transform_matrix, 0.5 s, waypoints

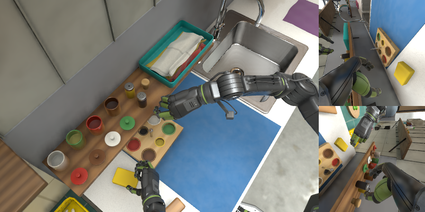R 650 -37 334, 78 -5 -62, 7 100 0, 48, tips 15 15 124, 23 78 125, 6 78 125, -10 40 67, -21 39 60. L 610 184 166, 77 18 -61, -22 98 1, 65, tips 15 -7 125, 24 -86 126, 7 -86 125, -10 -40 66, -21 -39 59. Base. Camera 426 284 1038, 29 -38 -88, -79 -62 0
right matrix: -0.620 0.069 0.782 0.650 0.044 0.998 -0.054 -0.037 -0.783 0.001 -0.621 0.334; gripper: 0.048; thumb: 0.015 0.015 0.124; index: 0.023 0.078 0.125; middle: 0.006 0.078 0.125; ring: -0.010 0.040 0.067; little: -0.021 0.039 0.060
left matrix: -0.598 -0.222 0.770 0.610 -0.131 0.975 0.179 0.184 -0.791 0.006 -0.612 0.166; gripper: 0.065; thumb: 0.015 -0.007 0.125; index: 0.024 -0.086 0.126; middle: 0.007 -0.086 0.125; ring: -0.010 -0.040 0.066; little: -0.021 -0.039 0.059
base: 0.000 0.000 0.000

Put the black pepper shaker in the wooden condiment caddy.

right matrix: -0.619 0.069 0.782 0.650 0.041 0.998 -0.055 -0.033 -0.784 -0.002 -0.621 0.335; thumb: 0.015 0.016 0.124; index: 0.023 0.079 0.125; middle: 0.007 0.078 0.125
left matrix: -0.597 -0.223 0.770 0.610 -0.134 0.975 0.179 0.188 -0.791 0.004 -0.612 0.166; middle: 0.007 -0.087 0.125; little: -0.021 -0.039 0.060
